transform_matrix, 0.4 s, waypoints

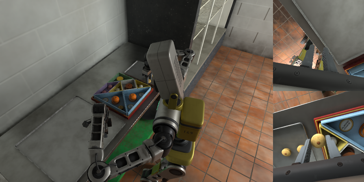R 257 -379 91, 0 -1 -100, 31 95 0, 36. L 369 170 132, 0 0 -100, 43 -90 0, 22. Base. Camera 23 664 1031, 22 -68 -70, -96 -29 -1
right matrix: -0.952 0.306 0.003 0.257 0.306 0.952 -0.006 -0.379 -0.005 -0.005 -1.000 0.091; gripper: 0.036
left matrix: 0.905 0.425 -0.002 0.369 0.425 -0.905 -0.002 0.170 -0.003 0.001 -1.000 0.132; gripper: 0.022
base: 0.000 0.000 0.000

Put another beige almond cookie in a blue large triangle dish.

right matrix: -0.852 0.523 0.001 0.285 0.523 0.852 0.001 -0.293 0.000 0.002 -1.000 0.082; gripper: 0.035
left matrix: 0.905 0.426 -0.002 0.369 0.426 -0.905 -0.002 0.170 -0.003 0.001 -1.000 0.132
